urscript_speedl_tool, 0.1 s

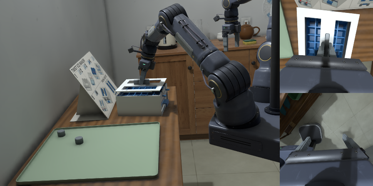R 439 358 1707, 0 100 0, 66 0 75, 110. L -37 466 1602, -30 95 8, 23 0 97, 13. Base. Camera 612, -3 31 95, 100 10 0

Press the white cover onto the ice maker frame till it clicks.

speedl(in_tool([0.000, 0.000, 0.000, 0.00, 0.00, 0.00]), a=5) # right
rq_move(0) # right
speedl(in_tool([-0.010, -0.003, 0.039, 0.00, 0.00, 0.00]), a=5) # left
rq_move(255) # left
set_base([0.000, 0.000, 0.00])
